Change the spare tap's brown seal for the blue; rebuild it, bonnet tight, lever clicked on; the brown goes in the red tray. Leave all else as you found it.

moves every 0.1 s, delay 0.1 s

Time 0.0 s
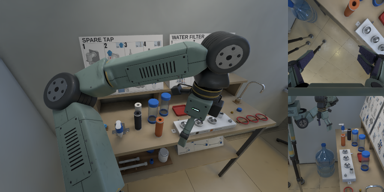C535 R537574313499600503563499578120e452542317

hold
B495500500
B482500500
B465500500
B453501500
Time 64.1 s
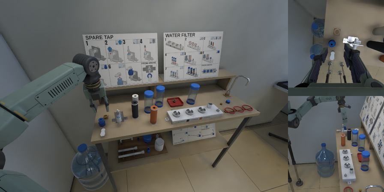C535 R442600367499600508593498536048e413559280

R494528500494498499500
R499515499e499510503
R500506500
R500501500
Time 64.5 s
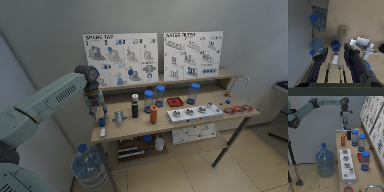C535 R439610367500600500592500538048e413562282

hold
hold
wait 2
R500510500
R500519500
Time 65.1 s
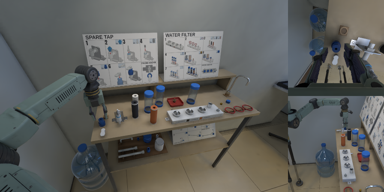C535 R439611367500600500592500538048e413563282

R500524499
R500520500
R500517500
R500513500
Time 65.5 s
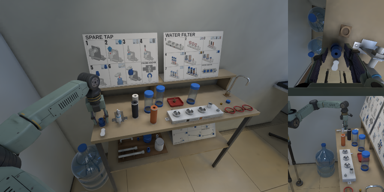C535 R439619367500600500592500538048e412567281

R500507500
hold
hold
R500500500500500500460
R500499500499500500460
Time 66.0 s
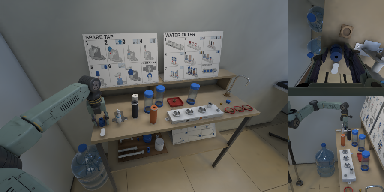C535 R439622367500600500592500538048e412568281

R500499500499500500460
R500500500500500500460
R500501500500500500465
hold
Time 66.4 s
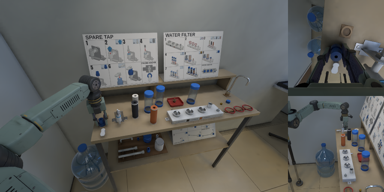C535 R439622367500600500592500538034e412568282

hold
hold
hold
hold
R501489500500496500500
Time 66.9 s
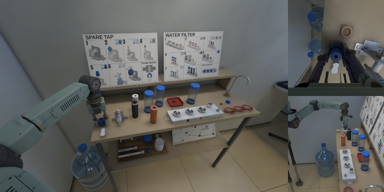C535 R439622367500600500592500538033e412568282

R502477500500491500500
R507467500501481500500
R513465499500472500500
R516468499500466500500
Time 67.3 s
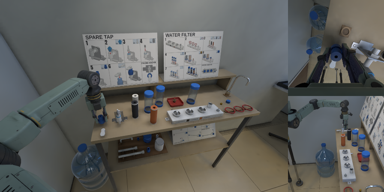C535 R441614367500600500586500550033e413564282

R517472499500465500500
R517476498499465500500
R519476498499464500500
R519477499500464500500
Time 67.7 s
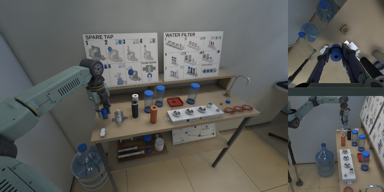C535 R448602366500600500552500585033e416554283

R518478499500465500500e509481503
R519478499500465499500e509482503
R521477499500466499500e511480503
R522479499500469500500e510485505
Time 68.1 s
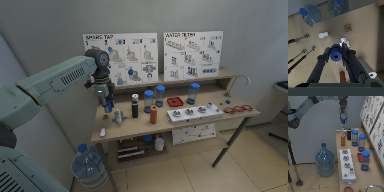C535 R455592366500600500503500600033e420546284

R522483498500473500500e507495508
R518494499500480500500e503501507
R513506499500486500500e501503505
R506522499499492500500
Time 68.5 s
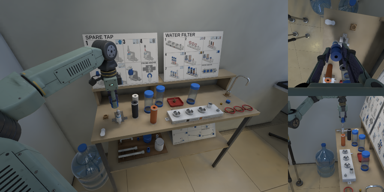C535 R464586365500600500465500594033e423542286

R502533500
R500532501500500499500
R500524500
R499512499
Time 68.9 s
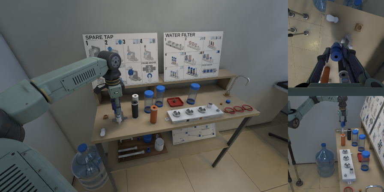C535 R466597365500600499459501591033e422546287

R500506500
R500501500
R500500500
hold
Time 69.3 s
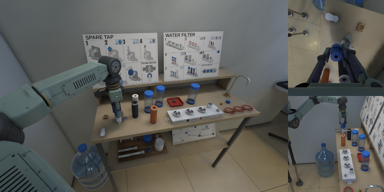C535 R466600365500600500459500591033e421548287

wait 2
R500501500
R500503500
R500505500
R500506500
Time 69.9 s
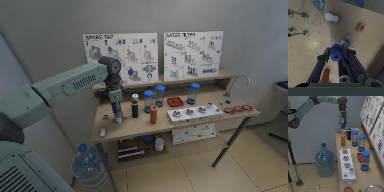C535 R466601365500600500459500591033e421548287

R500507500
R500506500
R500504501
hold
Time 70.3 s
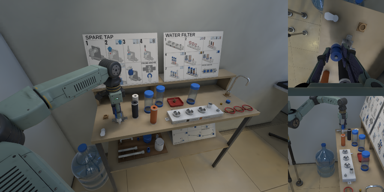C535 R466603365500600500459500591033e420549287

hold
R500501500500522500500
R500501500500544500500
R500501500500555500500
R500501500500556500500
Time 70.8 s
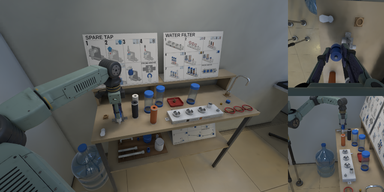C535 R466603365500600500497500600033e419553288

R500501500500556500500
R500501500500556500500e497517505
R500501500500556500500
R501501500500556500500e499507502
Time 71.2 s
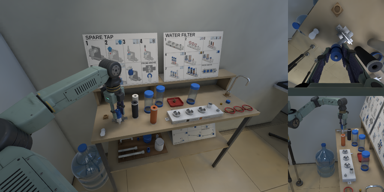C535 R466603365500600500569500572033e418559290

R501501500500555500500e501498500
R501501500500556500500
R501501500500555500500e499505501
R501501500500557500500e500497499
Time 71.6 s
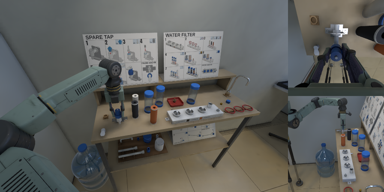C535 R466603365500600500600500502033e418559290

R501501500500556500500
R501501500500555500500
R501501500500555500500e500498499
R501501500500556500500
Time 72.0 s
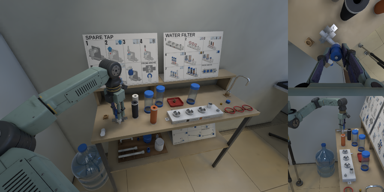C535 R466604365500600500578500437033e418560290

R501501500500555500500
R501501500500556500500e500500500
R501501500500555500500e501494498
R501501500500556500500
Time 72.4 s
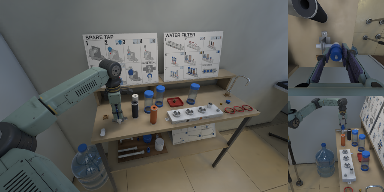C535 R466604365500600500511500401033e418560290

R501501500500556500500e499505501
R501501500500556500500e500497499
R500501500500556500500
R500501500500555500500
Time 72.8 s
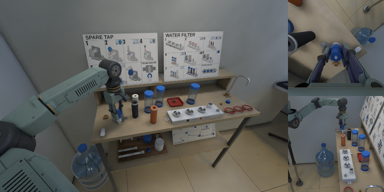C535 R466604365500600500436500423033e418559290

R500501500500556500500e500498499
R500501500500556500500e501494499
R500501500500555500500
R500501500500552500500
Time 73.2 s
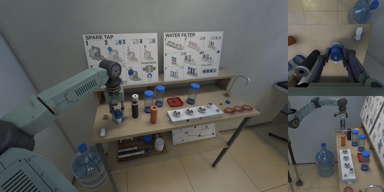C535 R466604365500600500400500491033e418559290

R500501500500533500500
R500501500500513500500
R500501500500502500500
hold
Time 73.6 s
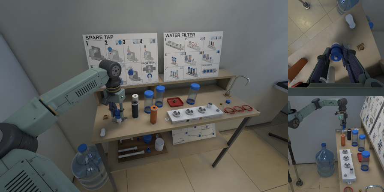C535 R466604365500600500408500540033e418562291

R500501500500500500510
R500501500500500500508
hold
hold
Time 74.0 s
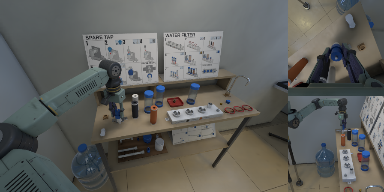C535 R466604365500600500409500541040e418562291

R498501501500495500500
R498500501500476500500
R499500500500455501500
R500500500500445501500
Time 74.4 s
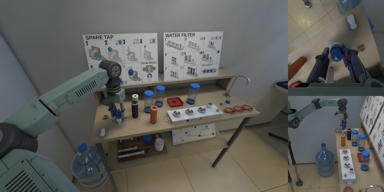C535 R466604365501600500404501528041e418561291

R500500500500442500500
R499500500500443500500
R500499500500443500500
R500499500500442500500e504482495
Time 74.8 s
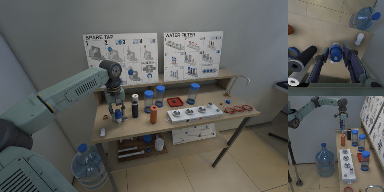C535 R466604365500600500413500451041e419556289

R500500501501443500500
R500500500500441500500
R500499500500441500500e500498499
R499499500500442500500
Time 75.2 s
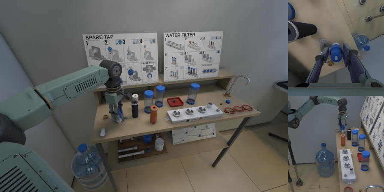C535 R466604365500600500477500403041e421549287

R500500500500444500500e498505500
R500500500500443500500
R500500500500442500500e499503500
R500500500500442500500e499503500
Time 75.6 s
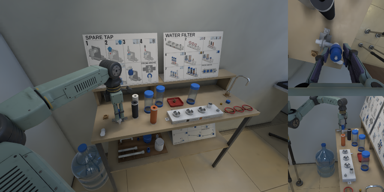C535 R466604365500600500556500417041e420549288

R500500500500443500500
R500500500500443500500e500500500
R500500500500441501500e500500500
R500501500500442500500e500498499
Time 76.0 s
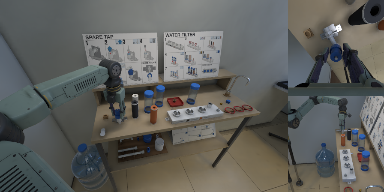C535 R466604365500600500600500496041e420549288

R500500500500443500500e500500500
R500499500500443500500
R500500500500443500500e499504501
R500500500500442500500e499502500
